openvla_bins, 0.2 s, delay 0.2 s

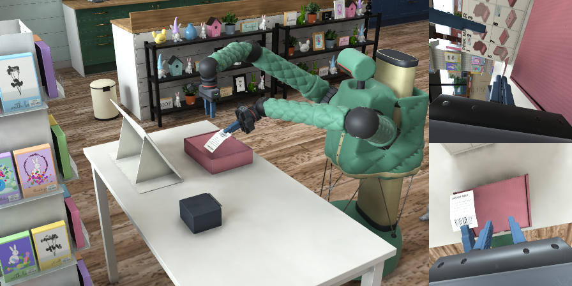R -18 -129 2034, 3 90 43, -49 -36 79, 34. L 53 -49 1981, -81 53 -26, 33 77 55, 0. Base. Camera 954, -2 -91 -42

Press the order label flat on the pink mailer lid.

128 128 128 128 128 128 79 126 119 151 128 128 127 0 128 128 128
